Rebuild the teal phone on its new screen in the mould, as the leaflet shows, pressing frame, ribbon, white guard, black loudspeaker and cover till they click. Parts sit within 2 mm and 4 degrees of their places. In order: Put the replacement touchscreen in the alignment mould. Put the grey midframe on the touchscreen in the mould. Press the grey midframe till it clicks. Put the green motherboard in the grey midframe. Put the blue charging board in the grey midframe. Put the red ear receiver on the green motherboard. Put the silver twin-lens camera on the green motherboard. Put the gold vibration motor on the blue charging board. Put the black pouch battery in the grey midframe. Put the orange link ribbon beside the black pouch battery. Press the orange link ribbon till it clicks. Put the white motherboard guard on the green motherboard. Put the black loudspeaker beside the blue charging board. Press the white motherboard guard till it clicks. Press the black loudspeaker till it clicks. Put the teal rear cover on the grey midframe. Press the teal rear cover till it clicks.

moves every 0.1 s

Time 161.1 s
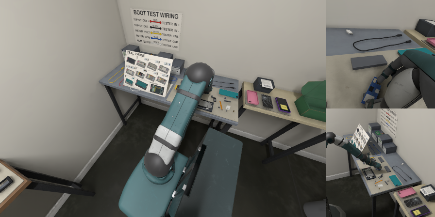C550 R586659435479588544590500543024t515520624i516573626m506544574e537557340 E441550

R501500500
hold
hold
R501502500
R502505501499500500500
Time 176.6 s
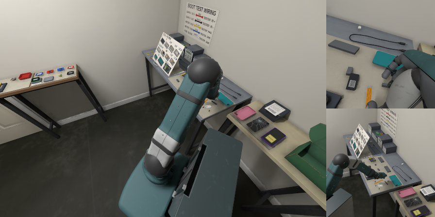C550 R592653412484589543594500535031t516515610i516578609m507544574e536546328 E441550

R512502491t501510496i501490498
R505501496t501505499i501494499
Ri501494500
R501500499500500500500
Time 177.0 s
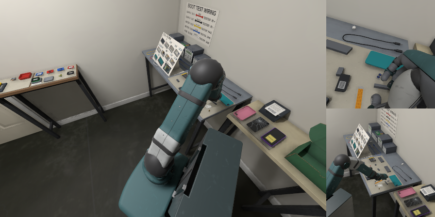C550 R595654410486589544594498534019t517523606i517569608m507544574e537547327 E441550

Rt500501500
Rt500503500
Rt500504500
Rt500500499i500499499 B501500499
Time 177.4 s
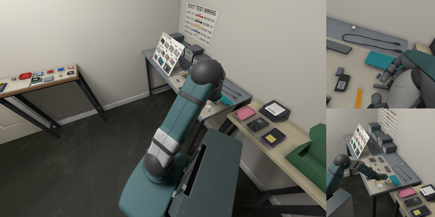C550 R595654410486589544594498534015t517525607i517566608m507544574e537547327 E441550

Rt500503499i500496498m500500499 B504500497
Rt500501500i500500499m500500501 B509500494
Ri500501500 B514500491
B519500488
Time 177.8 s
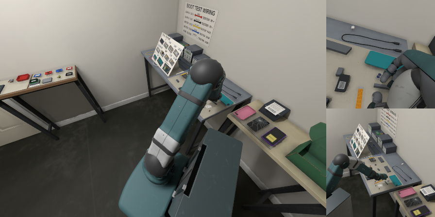C550 R595654410486589544594498534013t517527606i518566607m507544574e537547327 E441550

Ri500501501 B524500485
B529500483
B533499480
B537499476
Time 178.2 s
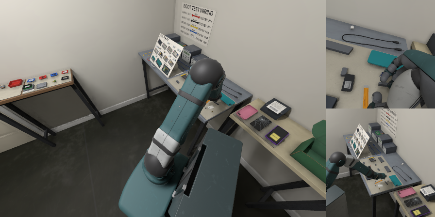C550 R595654410486589544594498534013t517527606i518567608m507544575e537547327 E441550

B541499474
B545499472
R500500500 B550499468
B553498465
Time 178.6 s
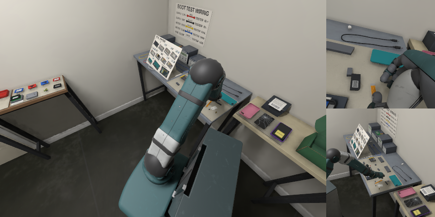C550 R595654410486589544594498534013t517527606i518567608m507544575e537547327 E441550

R500500500 B556498463
B560498462
B563498461
B565497458
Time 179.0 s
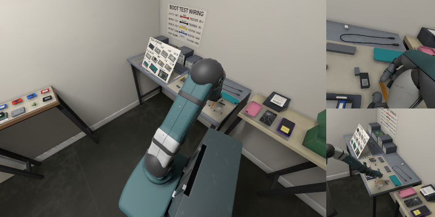C550 R596654410486589544594498534013t517527606i518567608m507544575e537547327 E441550

B567497456
B569497456
B572497455
R500500500 B573497453
